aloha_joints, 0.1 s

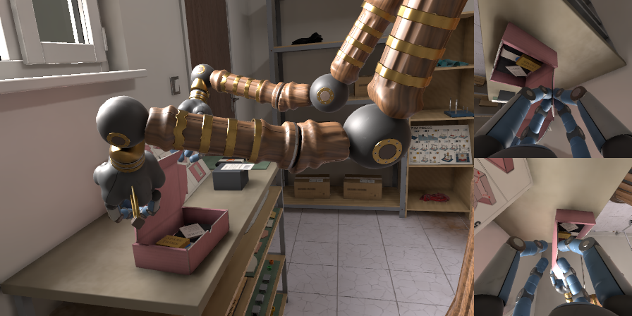R joints 14 26 -4 80 44 -105 -133, 728 -180 204, 5 64 -77, -72 55 41, 36, tips 0 -28 179, 27 0 179, 0 28 179, -28 0 179. L joints -49 19 67 97 22 -91 -116, 714 140 164, 39 -52 -76, 27 85 -45, 4, tips 0 10 178, 11 -2 179, 0 -13 178, -12 0 178. Torso joints 579. Base. Camera 266 786 454, 29 -92 -25, -96 -28 -8
[-0.847, 0.325, 1.168, 1.700, 0.375, -1.590, -2.024, 0.02, 0.000, 0.010, 0.178, 0.011, -0.002, 0.179, 0.000, -0.013, 0.178, -0.012, 0.000, 0.178, 0.241, 0.448, -0.078, 1.399, 0.760, -1.828, -2.323, 0.19, 0.000, -0.028, 0.179, 0.027, 0.000, 0.179, 0.000, 0.028, 0.179, -0.028, 0.000, 0.179, 0.579, 0.000, 0.000, 0.000]

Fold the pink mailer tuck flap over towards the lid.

[-0.846, 0.325, 1.168, 1.700, 0.375, -1.592, -2.025, 0.00, -0.003, -0.005, 0.168, -0.012, 0.006, 0.164, -0.006, 0.001, 0.169, 0.002, -0.002, 0.170, 0.240, 0.447, -0.076, 1.411, 0.761, -1.831, -2.309, 0.19, 0.000, -0.028, 0.179, 0.027, -0.001, 0.179, 0.000, 0.028, 0.179, -0.028, 0.000, 0.179, 0.579, 0.000, 0.000, 0.000]
